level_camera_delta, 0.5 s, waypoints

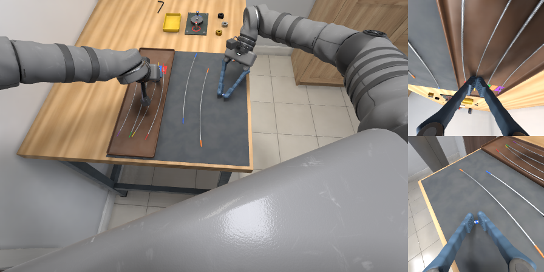R 73 587 484, -37 73 -58, -84 0 54, 9. L -186 583 560, 4 79 61, -100 0 7, 0. Camera 605, 0 89 47, 100 0 0

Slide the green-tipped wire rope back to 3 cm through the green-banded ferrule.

R500501500500500500497 L487500500500498500501
